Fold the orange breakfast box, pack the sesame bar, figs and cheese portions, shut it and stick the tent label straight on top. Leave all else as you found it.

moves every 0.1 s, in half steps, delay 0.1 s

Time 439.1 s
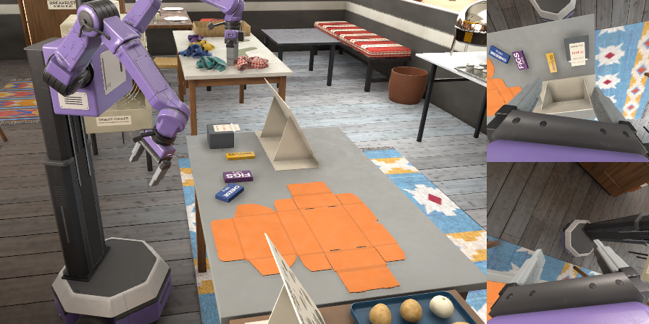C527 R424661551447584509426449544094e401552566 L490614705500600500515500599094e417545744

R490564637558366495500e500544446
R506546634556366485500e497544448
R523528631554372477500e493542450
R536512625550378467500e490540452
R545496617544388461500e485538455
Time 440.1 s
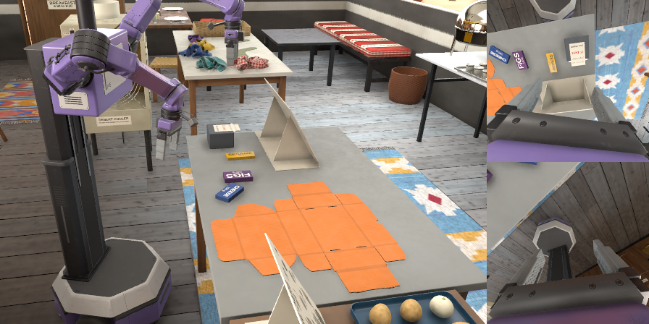C527 R437666602490599497480495402094e398568547 L490614705500600500515500599094e417544744

R522476533508472479500e492512486
R513486518504484488500
hold
hold
hold
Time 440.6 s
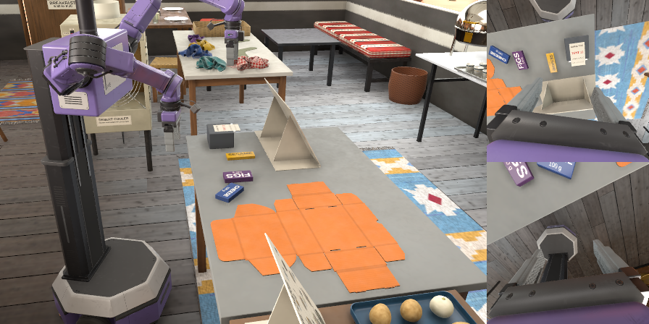C527 R440663607500600500494500400094e397570546 L490614705500600500515500599094e417544744

R499500498500502500460 L483524491500538500460
R499500498500502500460 L469546484500576500460
R500500500500500500460 L456564478500604500460e510534548
R500500500500500500460 L455566476500608500460e515540547
R500500500500500500460 L455566476500608500464e518544545
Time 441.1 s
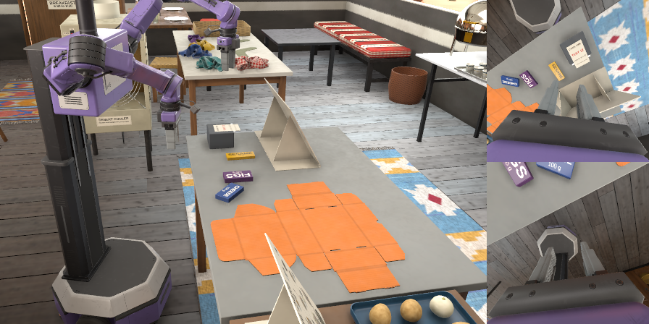C527 R440663607500600500494500400018e397570545 L483623702500600500563500577014e418549751

R500500500500500500482 L455566476500608500500e519544540
L454564474498608501500e519544535
L454566474498608501500e521546531
L454566474500608500500e523548526
L455566476500608500500
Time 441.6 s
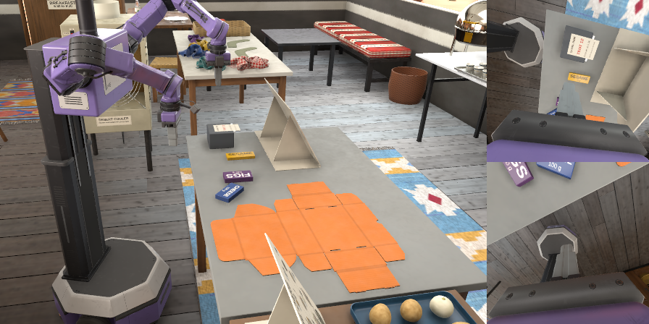C527 R440663607500600500494500400000e397570545 L473638696500600500600500504000e423559758

L455564476500610500500
L455564476498610501500
L454566474498608501500e525550511
L455566476500608500500e526552508
L455566476500608500500
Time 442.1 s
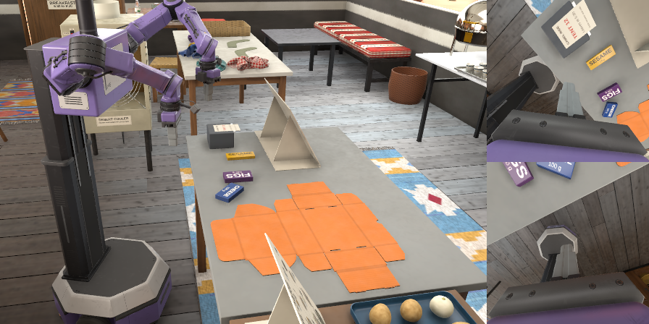C527 R440663607500600500494500400000e397570545 L463653690500600500569501428000e428570761

L455566476500608500500
L455566476498608501500
L458562477497602499500e521544496
L469542484497572499500e515536498
hold
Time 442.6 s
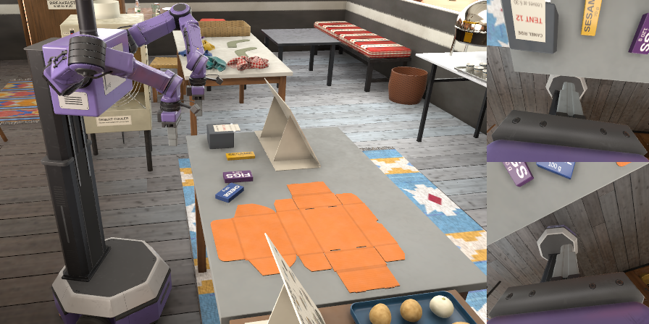C527 R440663607500600500494500400000e397570545 L454667685500600500497500400000e433579760

hold
L500500500500500500500
hold
hold
hold
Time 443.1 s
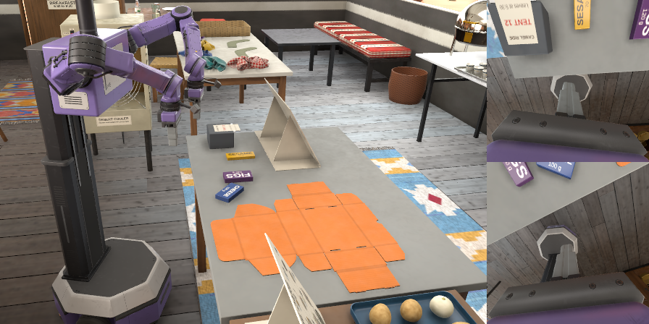C527 R440663607500600500494500400000e397570545 L453667685500600500494500400000e434580760

B501500496
B502500490
B504500482
B506500474
R501500497 B508500466
B510500459
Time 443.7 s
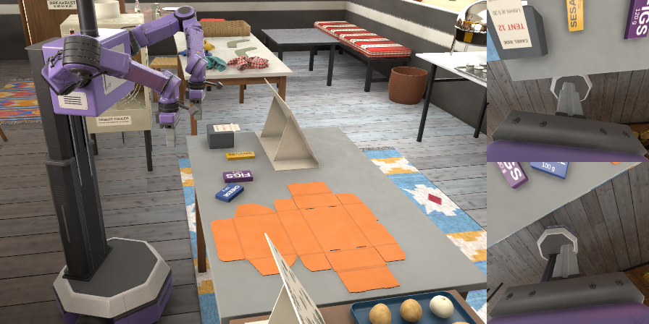C527 R438663602500600500488500401000e391570542 L456667679500600500488500401000e443580753

R499500498 B511500453
R499500498 B513499446
L501500497 B514499440
B515499435
R499500498 B516499431
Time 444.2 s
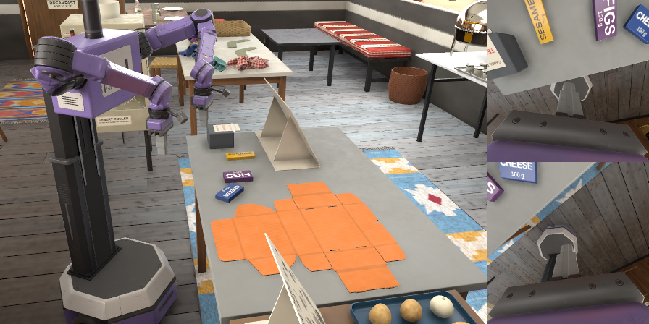C527 R431663584500600500470500405000e373570534 L464667657500600500470500405000e465580731

B518499425
B519499421
R499500498 B519498418
B520498415
L497498499 B521498413
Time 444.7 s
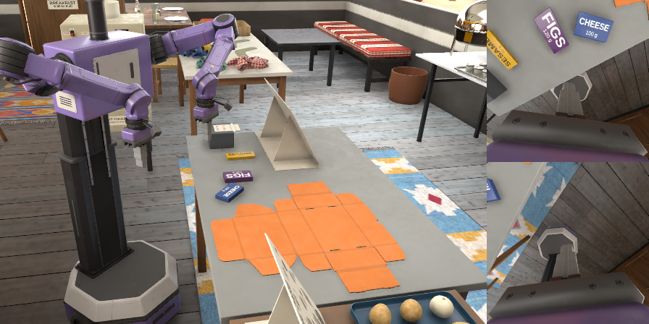C527 R416663562500600500445500417000e345570530 L467668623500600500445500417000e489580693

B521498413
B521498412
B521498412
B521498412
B520498413
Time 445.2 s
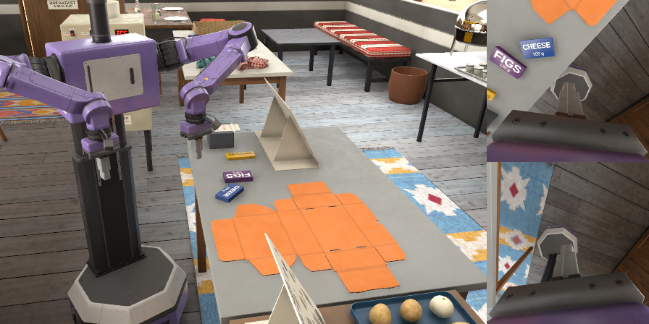C527 R392663543500600500422500438000e314570535 L459667585500600500422500438000e502580644

B520498415
B519498418
B519498421
B518498425
B517498430
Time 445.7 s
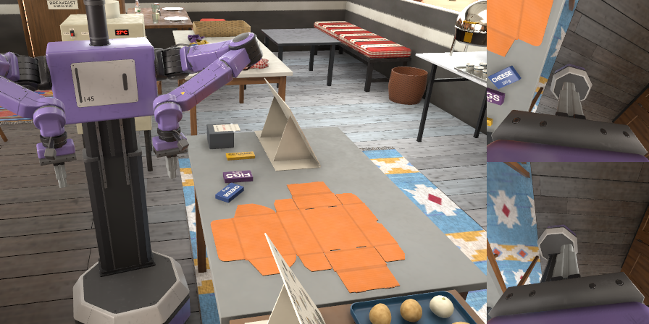C527 R364663533500600500407500464000e288570548 L441667553500600500407500464000e500580598

B515498435
B514499440
B513499446
L501500502 B511499451
R503500501 B509499457
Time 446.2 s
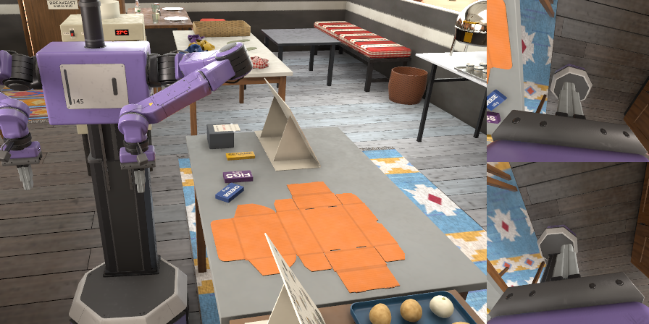C527 R343663531500600500401500485000e273570561 L422667533500600500401500485000e490580566

B508499465
B507499473
L503500501 B505499480
R502500499 L503500501 B502499487
B501499495
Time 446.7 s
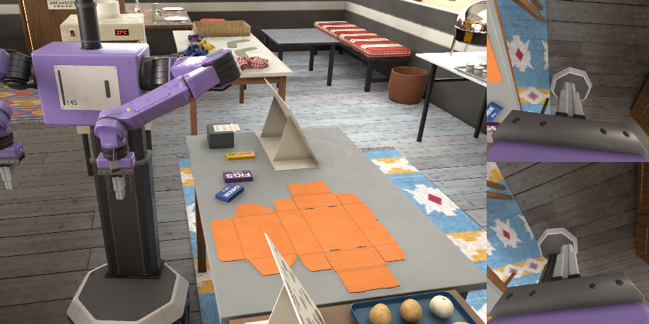C527 R333663531500600500400500496000e267570568 L412667526500600500400500496000e484580553

L502498503 B502499502
B505499509
B508499516
B511499524
R502500496 B514500532
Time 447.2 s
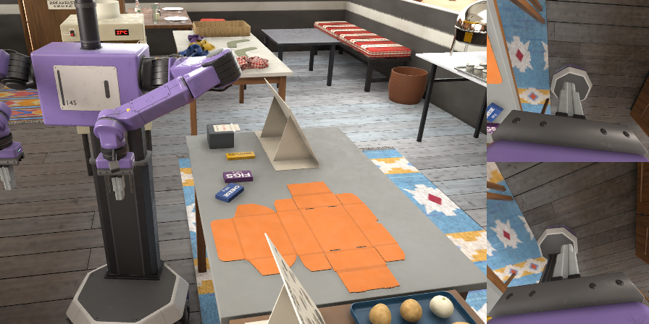C527 R335663528500600500400500494000e269570561 L414667525500600500400500494000e486580554

B518500539
L503500501 B521500545
B524501552
B526501560
R502500499 B529501565
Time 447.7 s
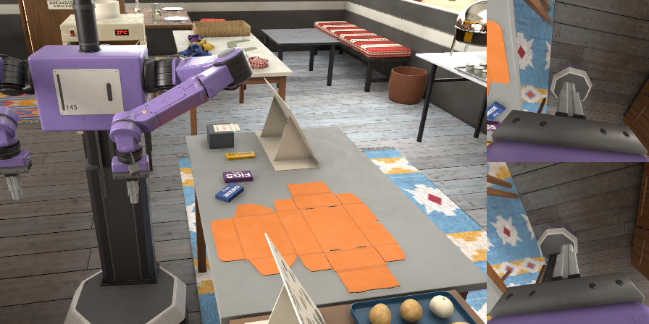C527 R349662513500600500402500480000e280569535 L428667520500600500402500480000e496580559

B532502570
R503500501 L503500501 B535502577
B537503581
B538503583
B540504587
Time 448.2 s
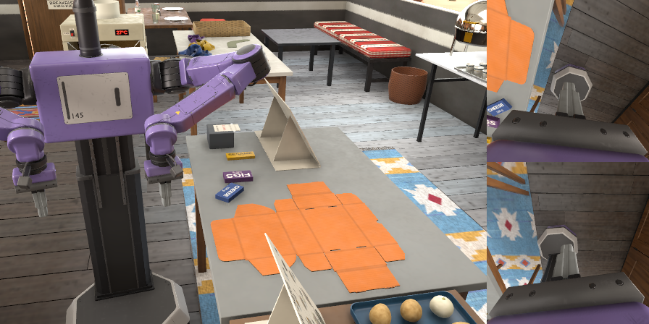C527 R377663492500600500409500458000e307569496 L452667518500600500409500458000e510580573

B542504588
B544505591
B544505591
B545505592
B546505590
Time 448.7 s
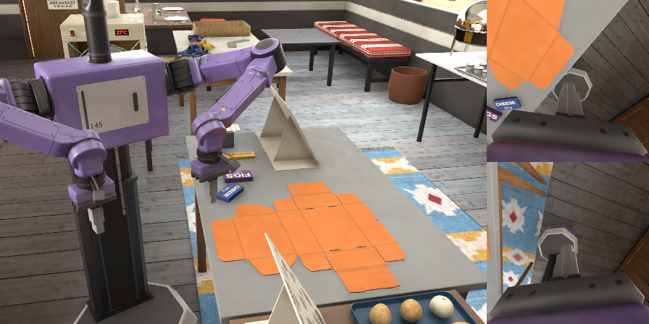C527 R420663476500600500427500432000e352569458 L484667524500600500427500432000e522580594

B546505591
L501500502 B546505591
B546505590
B546505588
B545505586
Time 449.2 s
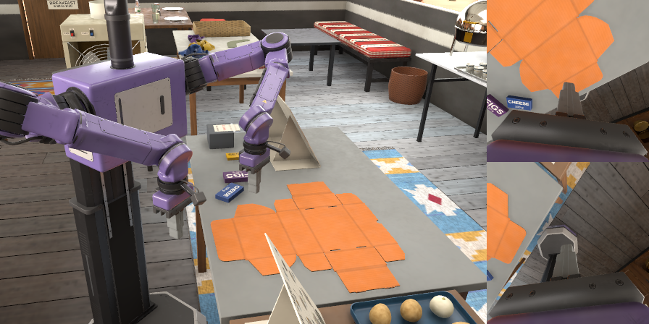C527 R469663475500600500453500412000e411569436 L514667540500600500453500412000e527580619

B543505583
B542505581
B542504578
B541504575
L517512525 B539504573
